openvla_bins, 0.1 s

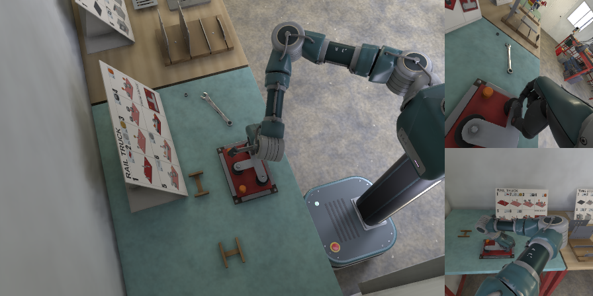R 98 -8 1320, -2 42 91, -17 -90 41, 2, tips 18 34 106, 18 56 108, 7 45 63, -10 43 56, -22 42 51. Base. Camera 1245, 0 -42 -91

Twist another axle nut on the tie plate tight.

128 128 128 128 129 129 0 128 128 128 128 128 128 128 128 128 128 128 128 128 128 128 128 128 128
